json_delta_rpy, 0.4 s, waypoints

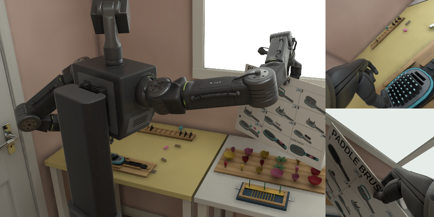R 558 -402 1283, 0 0 -100, 100 0 0, 0, tips 12 30 105, 16 42 105, 4 41 103, -11 38 102, -23 41 92. L 235 339 870, 0 1 -100, -94 -33 -1, 28, tips 13 -12 91, 13 -68 92, 5 -37 62, -8 -33 55, -18 -33 49. Base. Camera -708 -958 1758, 66 64 -40, 68 -73 -4

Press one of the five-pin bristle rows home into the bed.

{"right": {"position": {"x": -0.5, "y": 0.2, "z": 1.1}, "rotation": {"roll": 0.0, "pitch": -0.1, "yaw": 0.0}, "thumb": {"thumb_x": -0.1, "thumb_y": 15.1, "thumb_z": -6.1}, "index": {"index_x": 0.2, "index_y": -9.7, "index_z": -3.6}, "middle": {"middle_x": 0.1, "middle_y": -1.4, "middle_z": -0.7}, "ring": {"ring_x": 0.6, "ring_y": -2.4, "ring_z": -1.0}, "little": {"little_x": 0.1, "little_y": -0.1, "little_z": 0.0}}, "left": {"position": {"x": 0.3, "y": 0.1, "z": -10.1}, "rotation": {"roll": -0.3, "pitch": 0.0, "yaw": 0.0}, "thumb": {"thumb_x": 0.0, "thumb_y": 0.1, "thumb_z": 0.1}, "index": {"index_x": 0.4, "index_y": 0.3, "index_z": -0.8}, "middle": {"middle_x": 0.0, "middle_y": -0.4, "middle_z": 0.3}, "ring": {"ring_x": -0.1, "ring_y": -0.9, "ring_z": 0.7}, "little": {"little_x": 0.5, "little_y": 0.0, "little_z": 0.4}}, "base": {"forward": 0.1, "left": 0.2, "turn_left": 0.0}}
